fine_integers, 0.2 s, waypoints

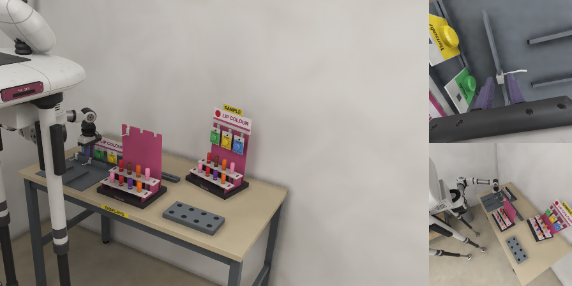R 669 214 53, 0 0 -100, -100 -1 0, 25. Base. Camera -721 -1113 948, 84 38 -39, 44 -89 8
66907,21440,5271,-22244,22128,28,2525,0,0,0

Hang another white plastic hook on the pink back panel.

66907,21439,3871,-22245,22128,28,25,8,0,0
